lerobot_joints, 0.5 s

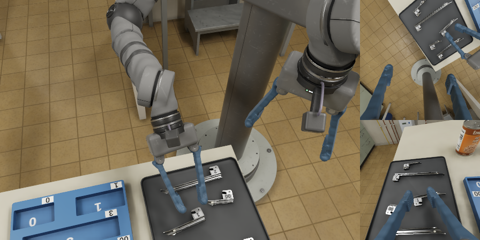R joints 50 10 -59 87 -150 65 -17, 603 164 78, 37 67 -64, 87 -50 -1, 33. L joints 107 56 -93 114 -117 119 -153, 458 262 257, 0 0 -100, 15 -99 0, 124. Camera 830 295 731, -47 -35 -81, -61 79 2
{"right_j1.pos": 49.7, "right_j2.pos": 9.5, "right_j3.pos": -59.3, "right_j4.pos": 87.1, "right_j5.pos": -149.7, "right_j6.pos": 64.9, "right_j7.pos": -17.2, "right_grip.pos": 26, "left_j1.pos": 106.9, "left_j2.pos": 56.0, "left_j3.pos": -92.6, "left_j4.pos": 114.1, "left_j5.pos": -117.1, "left_j6.pos": 119.1, "left_j7.pos": -153.4, "left_grip.pos": 100}

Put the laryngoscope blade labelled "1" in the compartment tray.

{"right_j1.pos": 49.0, "right_j2.pos": 8.5, "right_j3.pos": -60.4, "right_j4.pos": 86.4, "right_j5.pos": -150.1, "right_j6.pos": 63.7, "right_j7.pos": -17.9, "right_grip.pos": 26, "left_j1.pos": 106.9, "left_j2.pos": 56.1, "left_j3.pos": -92.6, "left_j4.pos": 114.1, "left_j5.pos": -117.0, "left_j6.pos": 119.1, "left_j7.pos": -153.4, "left_grip.pos": 100}
